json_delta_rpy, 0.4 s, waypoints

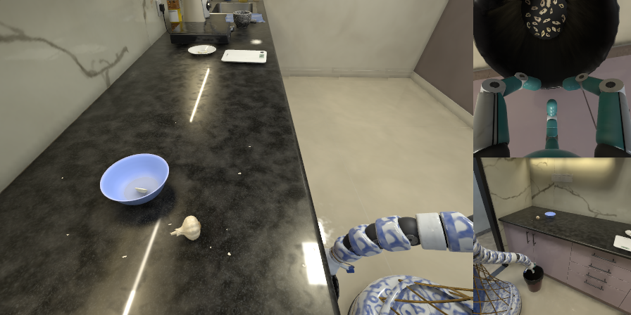R 475 197 343, 28 31 -91, -14 95 28, 38, tips 0 -27 133, 23 13 133, -23 13 133. Camera 382 658 1272, 55 -50 -66, -67 -74 0

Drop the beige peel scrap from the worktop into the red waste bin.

{"arm": {"position": {"x": -4.7, "y": -5.0, "z": 27.5}, "rotation": {"roll": -0.1, "pitch": -0.1, "yaw": 0.0}, "grip": 0.39, "thumb": {"thumb_x": 0.0, "thumb_y": -7.9, "thumb_z": 3.6}, "index": {"index_x": 8.0, "index_y": 4.8, "index_z": 4.7}, "middle": {"middle_x": -8.0, "middle_y": 4.8, "middle_z": 4.7}}}
